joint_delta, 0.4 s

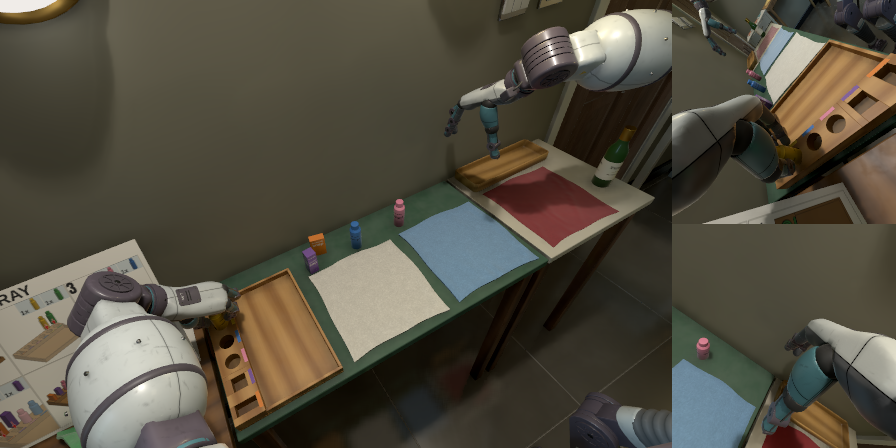R joints 74 63 -63 127 -141 81 -111, 631 -252 217, 0 0 -100, 99 -14 0, 119, tips 21 -14 152, 30 130 154, 6 130 155. L joints 62 49 -35 63 98 -82 -114, 757 470 69, 32 -7 -94, 23 97 0, 25, tips 22 -33 154, 30 -78 154, 5 -77 154. Torso joints 497. Base. Camera 244 478 718, 58 -41 -70, -65 -75 -10

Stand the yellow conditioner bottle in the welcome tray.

R500501500500500500500500i500500500m500500500 L509513508533503485533519t500509500i500488501m500486500 B500500500
